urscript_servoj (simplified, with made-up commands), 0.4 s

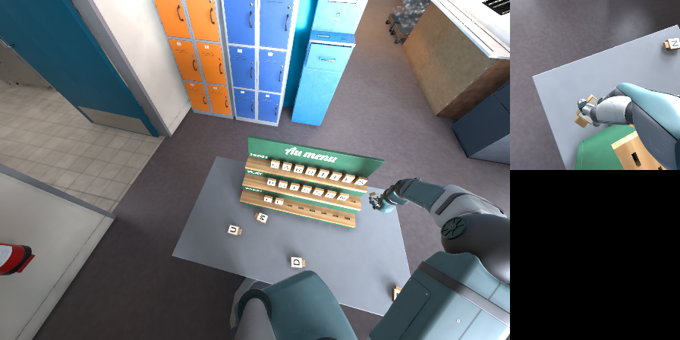R joints -32 52 86 31 130, 590 348 91, 21 67 -71, -1 -73 -69, 0, tips 53 58 112, 20 42 64, 4 51 120. Torso joints 710. Base. Head 70 58. Camera -36 238 828, 18 50 -84, 94 -34 0
servoj([-0.5550, 0.9098, 1.4934, 0.5481, 2.2722])
rq_move(255)
set_thumb([0.053, 0.058, 0.112])
set_index([0.020, 0.042, 0.064])
set_middle([0.004, 0.051, 0.120])
set_torso([0.710])
set_base([0.000, 0.000, 0.0000])
set_head([1.2198, 1.0054])

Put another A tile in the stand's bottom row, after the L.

servoj([-0.5226, 0.7348, 1.8264, 0.1726, 1.8046])
rq_move(254)
set_thumb([0.048, 0.061, 0.112])
set_index([0.021, 0.043, 0.063])
set_middle([0.005, 0.050, 0.119])
set_base([0.000, 0.000, -0.0001])
set_head([1.2181, 1.0053])
